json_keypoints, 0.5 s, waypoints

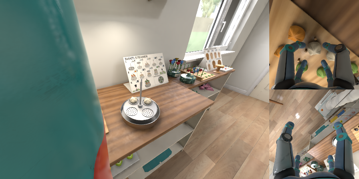R 412 -73 505, 0 0 -100, 0 100 0, 126, tips 0 -73 123, 72 0 123, 0 72 123, -72 0 123. L -302 543 59, 0 0 -100, -98 18 0, 63, tips 0 38 123, 38 0 123, 0 -38 123, -38 0 123. Base. Head 60 32. Camera 121 78 428, 42 73 -53, 87 -50 0
{"right": {"points": [412.6, -73.3, 624.8, 412.3, -146.4, 504.8, 412.3, -0.3, 504.8], "thumb": [0.0, -72.6, 123.2], "index": [72.4, 0.0, 123.3], "middle": [0.0, 72.4, 123.3], "ring": [-72.4, 0.0, 123.3]}, "left": {"points": [-302.0, 543.0, 178.9, -343.1, 550.5, 58.9, -261.3, 535.6, 58.8], "thumb": [0.0, 38.4, 123.1], "index": [38.4, 0.0, 123.1], "middle": [0.0, -38.1, 123.2], "ring": [-38.2, 0.0, 123.2]}, "base": [0.0, 0.0, 0.000], "head": [1.048, 0.557]}

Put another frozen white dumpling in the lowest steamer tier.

{"right": {"points": [411.9, -73.7, 625.3, 411.7, -146.7, 505.3, 411.6, -0.6, 505.4]}, "left": {"points": [-302.3, 542.5, 171.7, -343.3, 534.9, 51.8, -261.8, 550.3, 51.6], "thumb": [0.0, 37.8, 123.4], "index": [38.8, 0.0, 123.2], "middle": [0.0, -38.0, 123.2], "ring": [-38.4, 0.0, 123.2]}, "base": [0.8, 0.0, 0.000], "head": [1.046, 0.558]}
